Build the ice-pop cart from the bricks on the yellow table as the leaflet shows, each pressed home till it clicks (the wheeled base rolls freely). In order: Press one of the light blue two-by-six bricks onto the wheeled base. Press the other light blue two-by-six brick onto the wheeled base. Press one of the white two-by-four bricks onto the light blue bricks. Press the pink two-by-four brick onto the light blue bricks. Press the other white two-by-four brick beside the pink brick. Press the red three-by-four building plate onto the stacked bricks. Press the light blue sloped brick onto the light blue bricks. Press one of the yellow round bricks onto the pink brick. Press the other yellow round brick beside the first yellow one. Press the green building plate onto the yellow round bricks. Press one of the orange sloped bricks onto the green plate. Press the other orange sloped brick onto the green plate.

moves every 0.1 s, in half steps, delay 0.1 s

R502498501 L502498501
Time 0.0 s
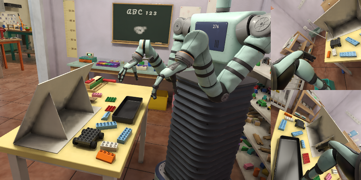C520 R491568489500600500413500451081t513490603i518589604m503590605e558570533 L527552398500600500587500549080t513510603i518411604m503410605e590561434

R500500500
R493508497500498496500e486498510
R481520493498496489500e464496523 L502496501
R468534494494496481500e445490537
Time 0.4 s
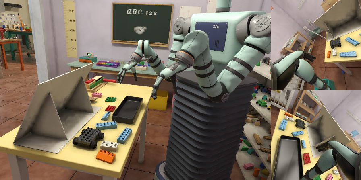C520 R489571488504600500414504449081t513490603i518589604m503590605e555569535 L527552398500600500587500549080t513510603i518411604m503410605e590561434

R452544503491498473500e427482551
R435544520488506463500e410470562
R420532542487518456500e396454570
R404512579487528455500e394434582
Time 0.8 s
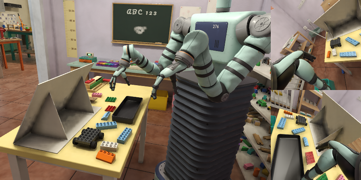C520 R476581491531595492415524453081t513490603i518589604m503590605e536562548 L527552398500600500587500549080t513510603i518411604m503410605e590561434

R397494630498528461500e403418592
R400470674507524471500e420406598
R410440691507524477500e434396595
R423412685502528484500e450390586
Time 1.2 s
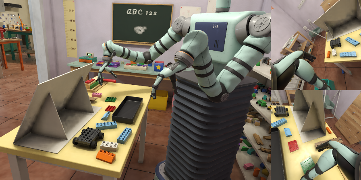C520 R454575526552584485416546470081t513490603i518589604m503590605e517542569 L527552398500600500587500549080t513510603i518411604m503410605e590561434

R438390669497528490500e463390574
R455382646493526495500e477398560
R470388617492524499500e487412544
R483404590491518501500e494428532
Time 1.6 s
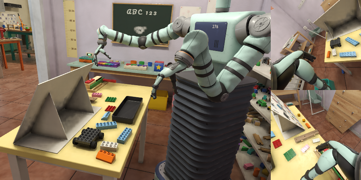C520 R443551559552580469415550485081t513490603i518589604m503590605e512520583 L527552398500600500587500549080t513510603i518411604m503410605e590561434

R492430559494512504500e498450523
R499462530497506503500
R503484510
R502494501
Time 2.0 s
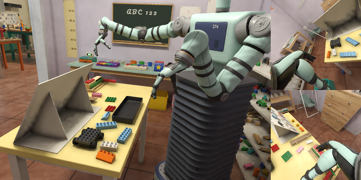C520 R441541567549579463413548488081t513490603i518589604m503590605e512513587 L527552398500600500587500549080t513510603i518411604m503410605e590561434

hold
hold
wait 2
R505494498
R508494497
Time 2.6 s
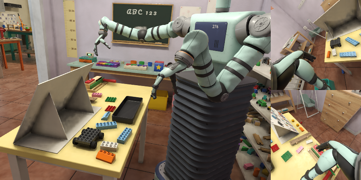C520 R441541567549579464413548488081t513490603i518589604m503590605e512512587 L527552398500600500587500549080t513510603i518411604m503410605e590561434

R507494498
hold
hold
hold
Le506502485
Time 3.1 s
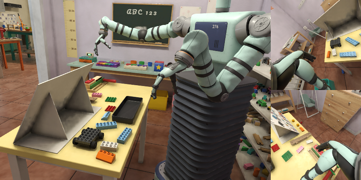C520 R442541567549579464413548488081t513490603i518589604m503590605e512512587 L527552398500600500587500549080t513510603i518411604m503410605e590561434

Le512504468
Le513504466
hold
hold
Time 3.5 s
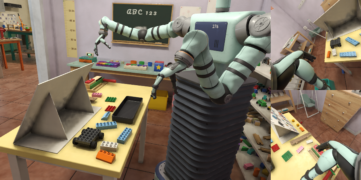C520 R442541567549579464413548488081t513490603i518589604m503590605e512512587 L527552398500600500587500549080t513510603i518411604m503410605e592562429

hold
B503498506
B510493520
B517489533
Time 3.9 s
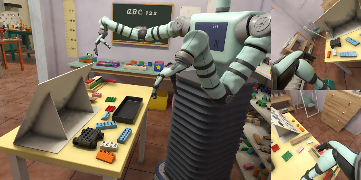C520 R440540565549580465413548487081t513490603i518589604m503590605e507512584 L528552397500600500586500550080t513510603i518411604m503410605e592561429

B518489535
B513492526
hold
B501499503
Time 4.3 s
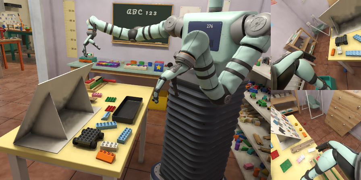C520 R424542549553579469415549479081t513490603i518589604m503590605e494512577 L526553390501600500582499558080t513510603i518411604m503410605e590562428

B501499502
B502499503
B503498505
B503497507
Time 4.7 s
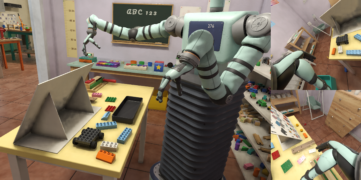C520 R426540549552580469415548478081t513490603i518589604m503590605e492512575 L529552390500600500581500558080t513510603i518411604m503410605e590561428

B504497508
B505497510
B505497511
B506496512
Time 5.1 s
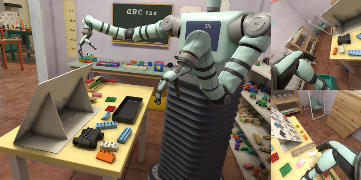C520 R421541543553579471416548476081t513490603i518589604m503590605e488512573 L529552388500600500579500561080t513510603i518411604m503410605e590562428

B507495513
B507495514
B507495515
B508495516
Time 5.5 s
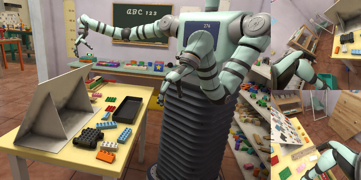C520 R415541536555579473417548473081t513490603i518589604m503590605e480512567 L529552385500600500577500564080t513510603i518411604m503410605e589562427

B508495516
B508495516
B509494517
B509494518
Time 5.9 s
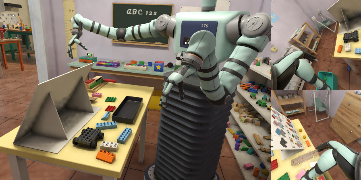C520 R410541526556580476418548468081t513490603i518589604m503590605e472512561 L531552381500600500574500568080t513510603i518411604m503410605e588562426

B509494517
B509494517
B508495517
B508495517
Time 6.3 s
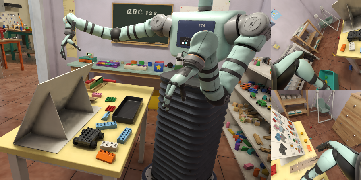C520 R403541516557579479420548464081t513490603i518589604m503590605e464512554 L532552378500600500570500572080t513510603i518411604m503410605e587562426

B508494516
B508494516
B508495515
B507496514
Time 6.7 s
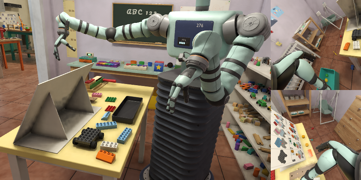C520 R398541506558579482422548460081t513490603i518589604m503590605e457512547 L534552374500600500566500575080t513510603i518411604m503410605e586562425

B506496513
B506496512
B506496511
B505496510
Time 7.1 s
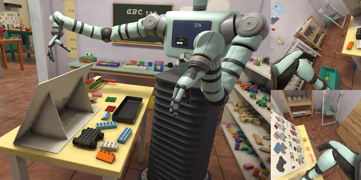C520 R395541498559580484423548457081t513490603i518589604m503590605e452512542 L535552372500600500563500578080t513510603i518411604m503410605e585562424

B504497509
B504498507
B503498506
B502498504
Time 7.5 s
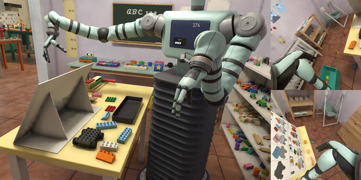C520 R392541492559579486425548455081t513490603i518589604m503590605e449512538 L536552370500600500561500579080t513510603i518411604m503410605e585562424

B501499503
hold
hold
hold
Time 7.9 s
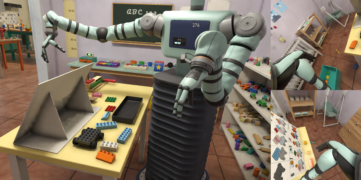C520 R392541491559579486425548455081t513490603i518589604m503590605e448512537 L536552370500600500560500580080t513510603i518411604m503410605e585562424

hold
hold
hold
hold
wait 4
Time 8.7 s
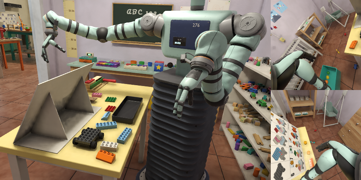C520 R392541491559579486425548455081t513490603i518589604m503590605e448512537 L536552370500600500561500580080t513510603i518411604m503410605e585562424

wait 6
R507468498t500501500i500499500m500499500
R515438495t500506501i500494501m500493500
R535420488t500511501i500488501m500488500
R557416479t500515501i500486501m500488500
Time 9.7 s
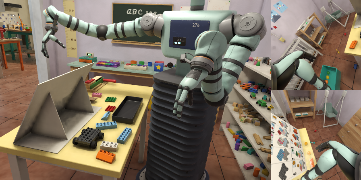C520 R395530489559580486425548455076t513495604i518583605m503584605e448507540 L536552370500600500561500580080t513510603i518411604m503410605e585562424

R583434467t500513500i500488500m500488500
R602460456t500504500i500498500m500499500e518490543
R610484452t501516499i500490499m500493499e517504534
R612500453t500502500i500498500m500496500e515510527
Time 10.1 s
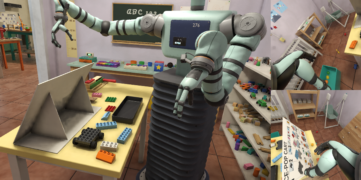C520 R415521480558580487424547455055t513507605i518573605m503575605e452503550 L537552370500600500561500580080t513510603i518411604m503410605e585561424

R613508451t500511500i500494500m500496500e512510519
R613514451499498497500t499496500i500502500m500499500e507508511
R610522448499488502500e500516496
R602532445499478508500e492526476
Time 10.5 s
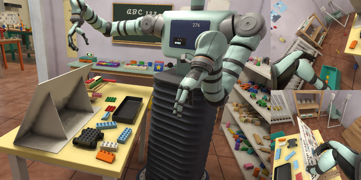C520 R439525470558581489425547452047t513511605i518570605m504571605e453506552 L537552370500600500560500580080t513510603i518411604m503410605e584562424

R591544440499466515500t500497500e488540459
R580558441499456519500e488558446
R569566443497450520500e496576438
R557574445493446523500e509590437
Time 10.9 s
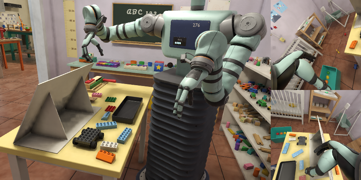C520 R456538458547588505438537431050t513508605i518570605m504571605e451517541 L536552369500600500561500580080t513510603i518411604m503410605e584561424

R546578447491442524500e523600440
R538580450488442525500e537602448
R532584455486442525500e553602456
R530586456484442524500
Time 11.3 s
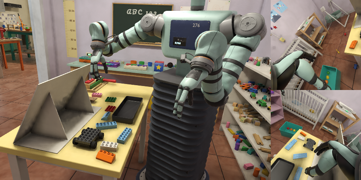C520 R464557447525596514469522408050t513508605i518570605m504571605e458538530 L536552370500600500561500580080t513510603i518411604m503410605e584562424

R528592459483442521500
R526596465482444519500
R522598470481448516500e570564490
R518598475482454514500
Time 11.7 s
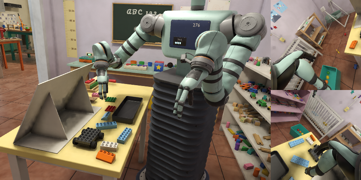C520 R468578439507599509508508401050t513508605i518570605m504571605e473554526 L537552370500600500561500580080t513510603i518411604m503410605e584561424

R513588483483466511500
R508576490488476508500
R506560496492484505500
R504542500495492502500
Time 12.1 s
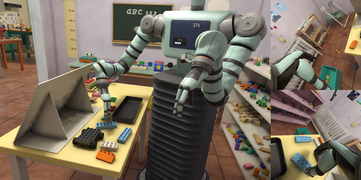C520 R470596436501600500528500404050t513508605i518570605m504571605e481560526 L537552370500600500561500580080t513510603i518411604m503410605e584562424

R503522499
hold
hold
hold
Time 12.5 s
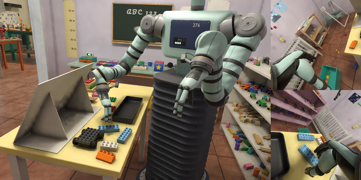C520 R470599435500600499529499404050t513508605i518570605m504571605e482560526 L537552369500600500561500580080t513510603i518411604m503410605e584562424

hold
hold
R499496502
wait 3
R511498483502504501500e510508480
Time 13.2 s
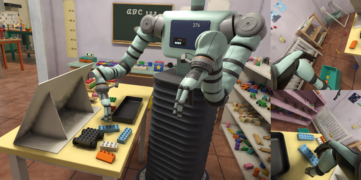C520 R469599435500600499529499404050t513508605i518570605m504571605e482560526 L537552370500600500561500580080t513510603i518411604m503410605e584562424

R519498467502510501500
R517496466500510500500
R514496475
R509496488499502502500
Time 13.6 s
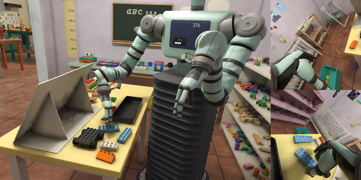C520 R472599429501600500524500403050t513508605i518570605m504571605e484562520 L537552369500600500561500580080t513510603i518411604m503410605e584562424

R503496497
hold
hold
R504506501t500503500i500497500m500498500
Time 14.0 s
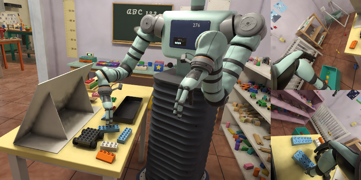C520 R473599428500600500523500403050t513508605i518570605m504571605e484562520 L537552370500600500561500580080t513510603i518411604m503410605e584562424

R504514501t500504500m500499500
R504522501t501514499i500491500m500495500
R502528501t500501500i500499500m500500501
R502528501t501511499i500492500m500495500
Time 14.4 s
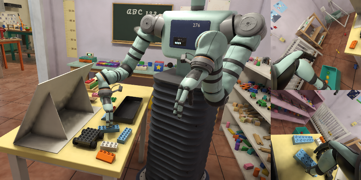C520 R473603428500600500523500403039t513515604i518565605m504569605e486563520 L537552369500600500561500580080t513510603i518411604m503410605e584562424

R502524501t499495500i500503500m500499500
R502516501
R502510501
Ri500502500
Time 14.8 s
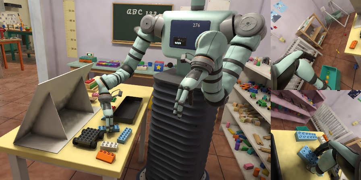C520 R473609428500600500523500403040t513514604i518566605m504567605e487564520 L537552369500600500561500580080t513510603i518411604m503410605e584562424

hold
Rt500499500
hold
R502498501t500503500i500497500m500497500
Rt500505500i500495500m500495500
Ri500495500
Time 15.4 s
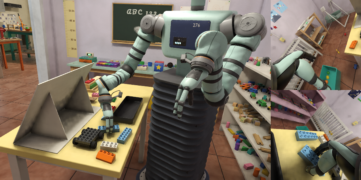C520 R473609428500600500523500403039t512513604i518565605m504565605e487564520 L537552369500600500561500580080t513510603i518411604m503410605e584562424

Rt500505500i500495500m500495500
Rt500504500i500495500m500495500
Rt500504500i500495500m500495500
Rt500504500i500495500m500495500
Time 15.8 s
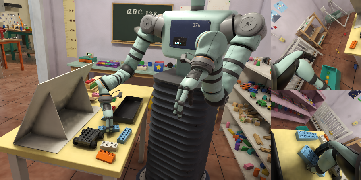C520 R473609428500600500523500403029t512517605i518559606m504559605e487564520 L537552369500600500561500580080t513510603i518411604m503410605e584562424

Ri500497499m500499499
Rt501515496i500491497m500496498
Rt503526492i499485495m500493497
Rt503528490i499483495m500492497
Rt503528490i499482494m500490497
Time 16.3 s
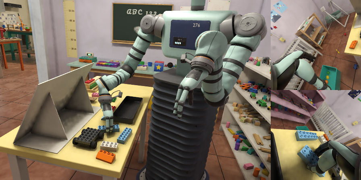C520 R473609428500600500523500403026t513519604i518558605m503559605e487564520 L537552369500600500561500580080t513510603i518411604m503410605e584562424

R502492501
R502472501i500481494
R500448500500502500500e492496499
R498420499500510500500e488494498
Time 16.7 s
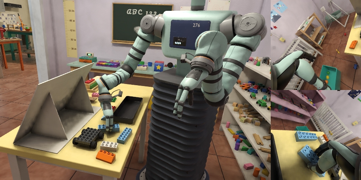C520 R473605428500600500523500403026t513520604i518558605m503558605e486563520 L537552369500600500561500580080t513510603i518411604m503410605e584562424

R497398497500522500500e483492494
R491388490500534500500e482490480
R485386484501542498500e479490464
R480390480501548498500e480488452
